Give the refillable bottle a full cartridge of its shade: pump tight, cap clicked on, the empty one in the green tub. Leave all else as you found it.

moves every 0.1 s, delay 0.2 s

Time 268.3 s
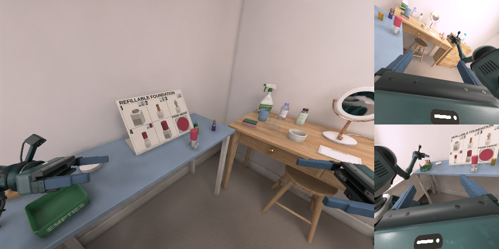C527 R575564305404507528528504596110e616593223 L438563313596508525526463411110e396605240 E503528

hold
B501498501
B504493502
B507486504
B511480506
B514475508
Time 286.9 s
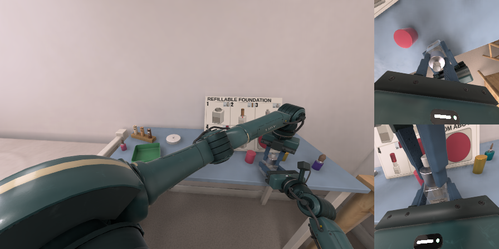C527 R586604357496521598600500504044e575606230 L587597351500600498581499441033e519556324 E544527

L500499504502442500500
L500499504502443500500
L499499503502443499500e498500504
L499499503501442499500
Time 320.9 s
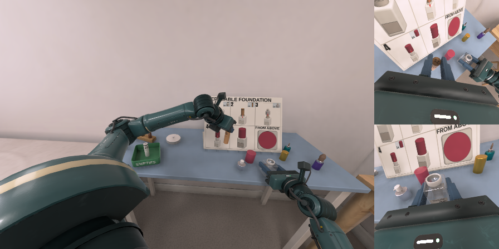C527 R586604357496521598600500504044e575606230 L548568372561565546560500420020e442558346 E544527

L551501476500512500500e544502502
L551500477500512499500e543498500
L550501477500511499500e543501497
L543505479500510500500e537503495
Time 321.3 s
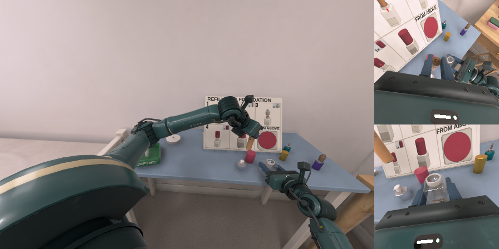C527 R586604357496521598600500504044e575606230 L570569361568565535545500411020e462561348 E544528

L535509484500508499500
L521513490500505499500
L510516495
L503512499
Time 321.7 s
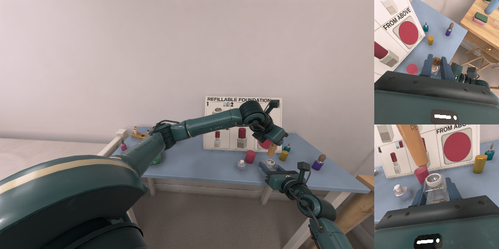C527 R586604357496521598600500504044e575606230 L588572354572564525533500406020e477562347 E544527

L500507500
L499503500
hold
hold
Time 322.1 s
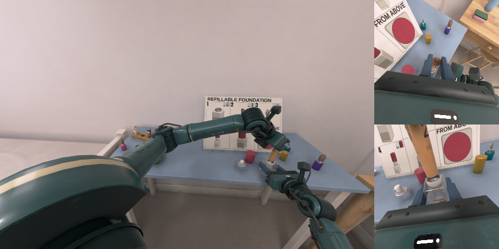C527 R586604357496521598600500504044e575606230 L589576353572564525532500405020e479565346 E544528

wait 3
L500501500
L500504500
L500507500
L500506500
L500505500
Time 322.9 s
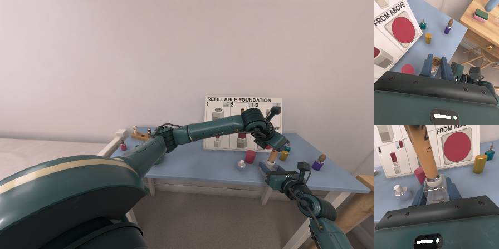C527 R586604357496521598600500504044e575606230 L589577353572564525533500405020e479565346 E544527

hold
hold
hold
hold
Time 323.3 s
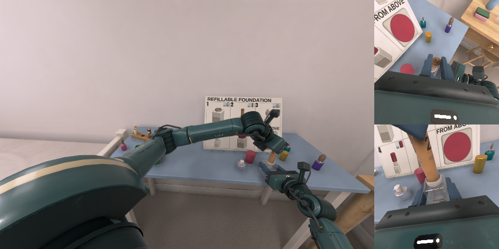C527 R586604357496521598600500504044e575606230 L589579353572564525533500405020e478566345 E544527

hold
L500504500
L500510500
L500520500
L500526500
L500526500
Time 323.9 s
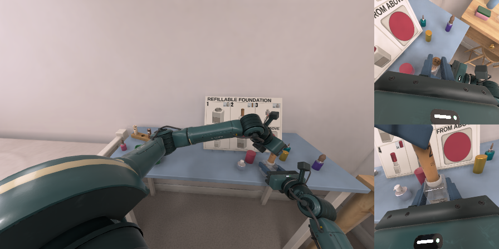C527 R586604357496521598600500504044e575606230 L589582353572564525533500405020e478567345 E544528

L500521500
L500514500
L500507500500500500524
L500502500
